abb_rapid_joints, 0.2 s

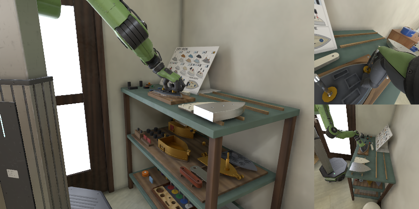R joints -21 44 100 -81 126, 324 -518 839, 27 -10 -96, -26 -97 3, 16, tips 17 25 107, 17 68 108, 6 44 72, -10 40 64. Torso joints 800. Base. Camera -694 -645 1050, 94 20 -26, 21 -98 -1
MoveAbsJ [-20.5,44.3,99.7,-80.9,125.9], vmax, fine, tool0;
g_MoveTo 16.0;
Set_thumb [17.3,24.8,106.7];
Set_index [17.4,68.1,108.1];
Set_middle [6.5,43.6,71.7];
Set_ring [-9.9,40.0,63.7];
Set_torso [800.3];
Set_base [0.0,0.0,0.0];

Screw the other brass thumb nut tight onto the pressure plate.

MoveAbsJ [-33.2,53.8,100.6,-54.8,118.4], vmax, fine, tool0;
g_MoveTo 16.6;
Set_thumb [17.2,24.6,106.9];
Set_index [17.5,67.7,108.0];
Set_middle [6.5,43.8,72.9];
Set_ring [-9.9,40.1,65.0];
Set_base [0.1,0.0,0.0];
